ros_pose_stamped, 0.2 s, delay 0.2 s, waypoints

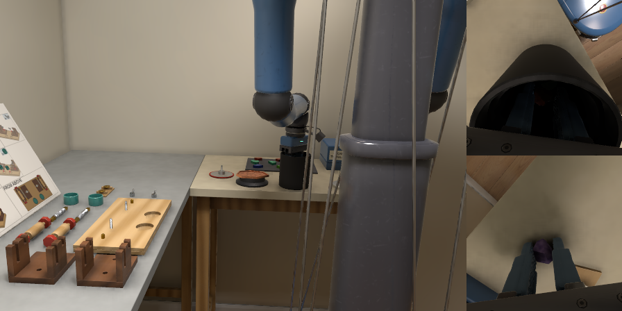R 513 -250 15, 0 0 -100, -79 61 0, 24. L 417 86 47, 1 0 -100, -65 76 0, 27. Base. Camera -934 331 409, 97 -3 -22, -3 -100 3
right_pose: {position: {x: 0.5128, y: -0.2502, z: 0.0149}, orientation: {x: 0.442, y: -0.897, z: -0.001, w: 0.001}}
right_gripper: {position: 0.0241}
left_pose: {position: {x: 0.4165, y: 0.0858, z: 0.0466}, orientation: {x: -0.346, y: 0.938, z: -0.001, w: 0.003}}
left_gripper: {position: 0.0269}
base: {forward: 0.0000, left: 0.0000, turn_left: 0.000}

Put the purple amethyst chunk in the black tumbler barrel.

right_pose: {position: {x: 0.5050, y: -0.2244, z: 0.0482}, orientation: {x: 0.442, y: -0.897, z: -0.001, w: 0.000}}
right_gripper: {position: 0.0000}
left_pose: {position: {x: 0.4169, y: 0.0865, z: 0.0923}, orientation: {x: -0.346, y: 0.938, z: -0.001, w: -0.004}}
base: {forward: -0.0003, left: -0.0001, turn_left: 0.000}
